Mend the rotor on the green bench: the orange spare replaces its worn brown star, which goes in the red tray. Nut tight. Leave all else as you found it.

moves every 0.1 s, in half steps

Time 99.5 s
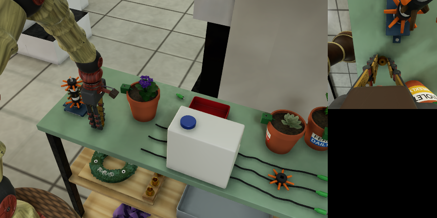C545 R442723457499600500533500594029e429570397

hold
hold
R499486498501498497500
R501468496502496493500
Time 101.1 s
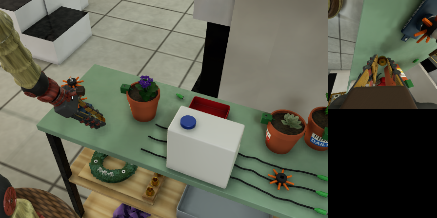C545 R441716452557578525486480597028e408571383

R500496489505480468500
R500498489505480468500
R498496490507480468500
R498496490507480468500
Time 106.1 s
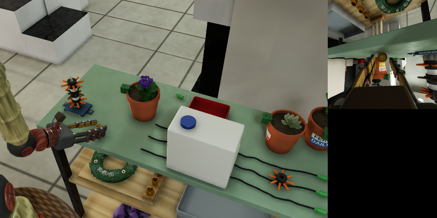C545 R440721447566544561432500573046e399588386

R502492499476502528500
R502494499476502528500
R502496499476500528500
R502496499474500529500
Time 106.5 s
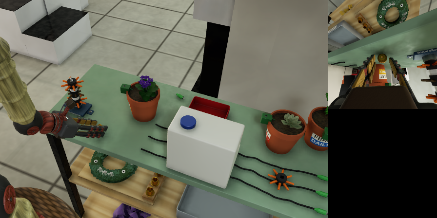C545 R441721447554567551432500573046e407575381

R502496499474500529500
R502496499476500528500
R501498497475500526500
R501498497475500526500
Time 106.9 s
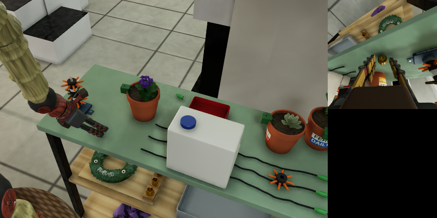C545 R441720447539585536432500573046e414565382

R502500499476500528500
R502500499481500524500
R504500499485500518500
R503500497486500514500
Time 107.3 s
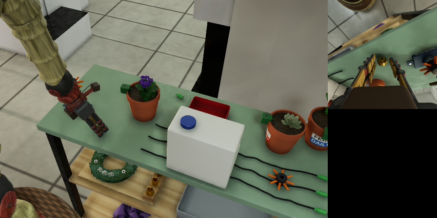C545 R441720448523595522431500573046e421559393

R501500497486500514500
R501502497488498513500
R504500499491498512500
R502496499493500511500
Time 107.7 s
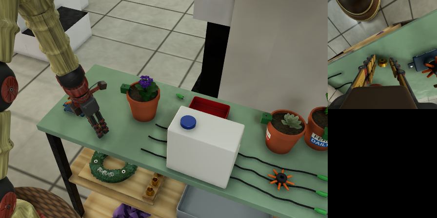C545 R442721448514598513431500572046e425558398

R497496499495500508500
hold
hold
R501498497
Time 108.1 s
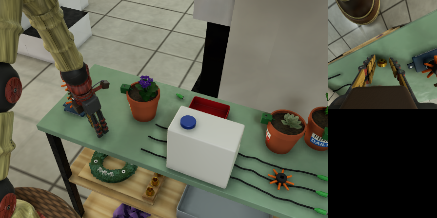C545 R441721448510599510431500572046e426558398

R501498497500500500500
hold
R501496497
hold
R504496499
R507496502
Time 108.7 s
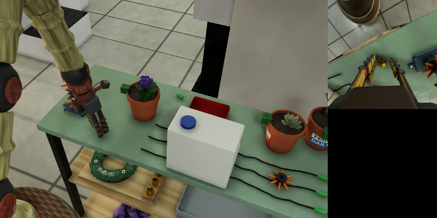C545 R442721449510599510431500572046e427558398

R508496505
R508496504
hold
hold
hold
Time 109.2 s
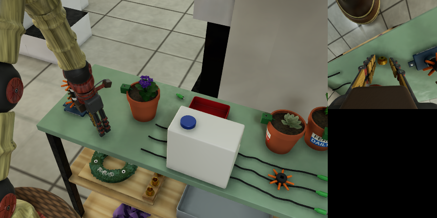C545 R443721450510599510431500572046e427558399

R499498498500500500460
R501498497500500500460
R501496497500500500460
hold
hold
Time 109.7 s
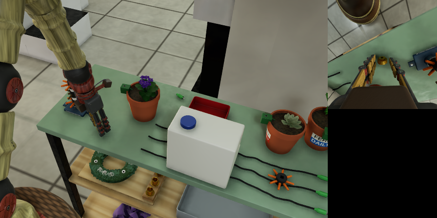C545 R443721450510599510431500572042e427558399

R499498498500500500460
R499498498500500500464
hold
hold
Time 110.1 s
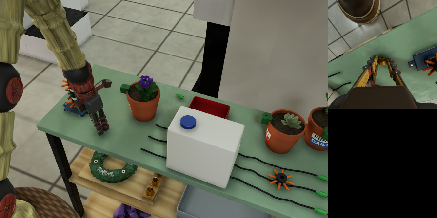C545 R443721450510599510431500572029e427558399

hold
hold
hold
R503492497503500497500
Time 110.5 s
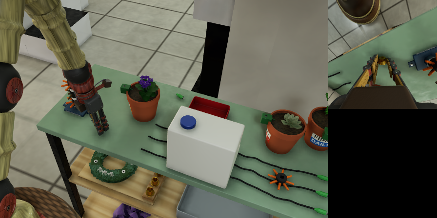C545 R443721450510599510431500572028e427558399

R502482495507500491500
R502480495510500488500
R501486496512500487500
R499492496511500490500
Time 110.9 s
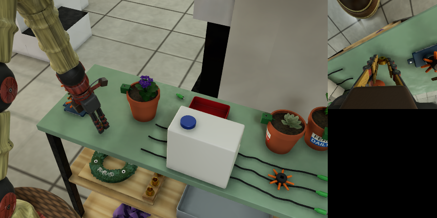C545 R443718449518597517431500572028e424556396

R496494495509500490500
R498496494511500490500
R499496496513500484500
R498496494517500481500
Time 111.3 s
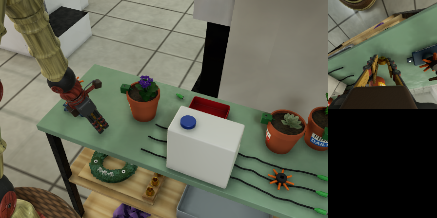C545 R443718449526593525431500572028e420557393

R498496494520500478500
R498498494523500477500
R498498494525500474500
R498500494526500473500
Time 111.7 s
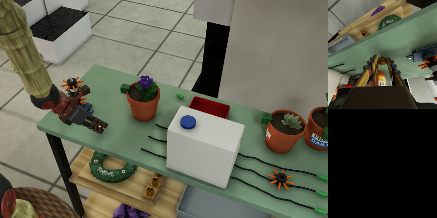C545 R442718448541582539431500572028e413562389

R499500496526500471500
R499500496526500471500
R498500494526500473500
R498504494525500474500
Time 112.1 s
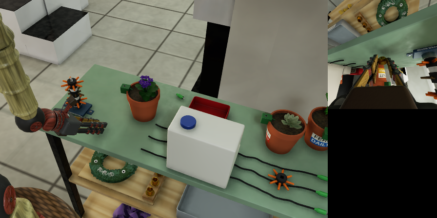C545 R441719448556563554431499572028e405573393

R499504496524500472500
R501506496524500472500
R500508494523500475500
R500506494520500480500
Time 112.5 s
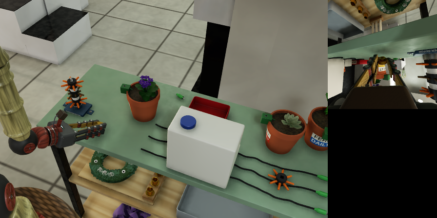C545 R441721448566540563431500572028e396589400

R501502496513500484500
R501500497507500491500
hold
hold
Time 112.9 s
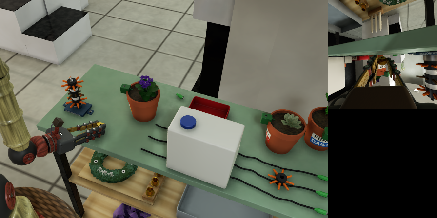C545 R441722448569530566431500572028e393597403

hold
R501498497
R501500497
R501500497
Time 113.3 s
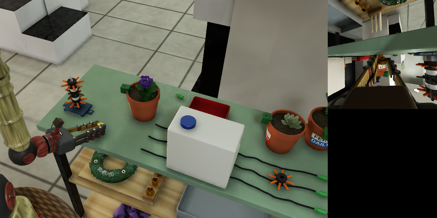C545 R441722448569531566431500572028e393597403

R501500497
R499502496
R499502496
R501496497
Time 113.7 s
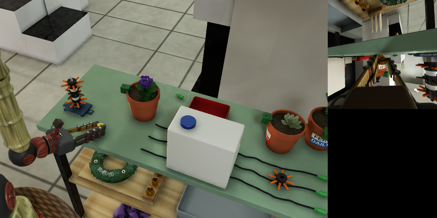C545 R441723448569530566431500572028e393598403

R501496497
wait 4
R501496497500500500519
hold
hold
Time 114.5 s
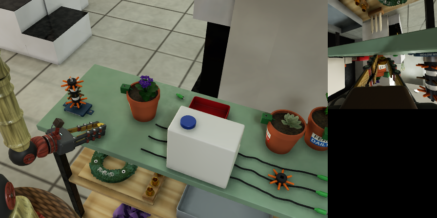C545 R441723448569531566431500572028e393597403

hold
hold
hold
hold
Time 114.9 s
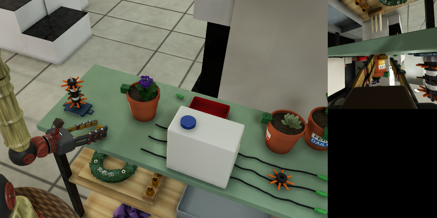C545 R441723448569531566431500572047e393597403

hold
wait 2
R499474496501504504500
R499452496504508505500
R497448497508516510500
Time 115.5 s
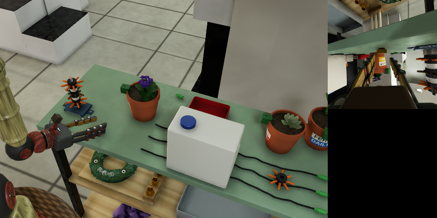C545 R441717447570532563434497575047e393592400

R494456496509524514500
R493460498512530517500
R493464498513532519500
R493466498513530519500
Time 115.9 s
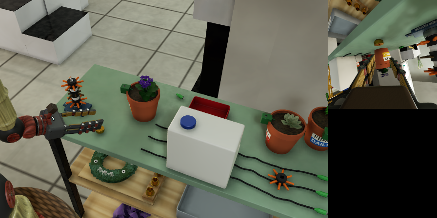C545 R439709447578537550453482586047e391582395

R492466496513530519500
R494464494512530517500
R494464496512530517500
R493466498513530519500
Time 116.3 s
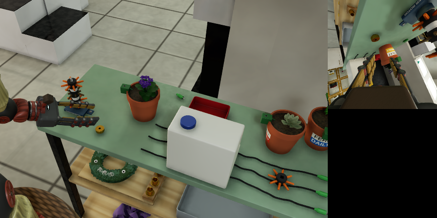C545 R437702447582544536476469592047e391574391

R491466499511530519500
R491466499511530517500
R492468501512530517500
R492468503513530519500
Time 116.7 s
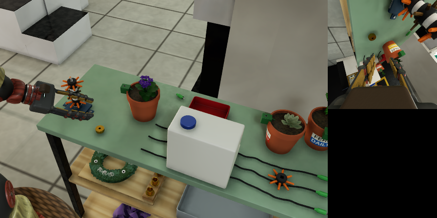C545 R435695447582553522503459591047e393566387

R493468505513530519500
R491468505512530517500
R489470506512530517500
R490472508511530519500
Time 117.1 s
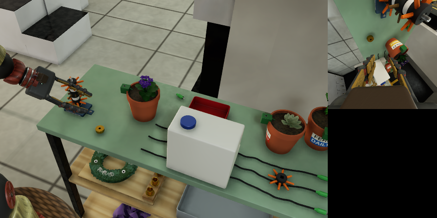C545 R433689449577563509529453583047e396561384

R491472510513530519500
R491472512512530517500
R490472512512530517500
R488474515513528519500
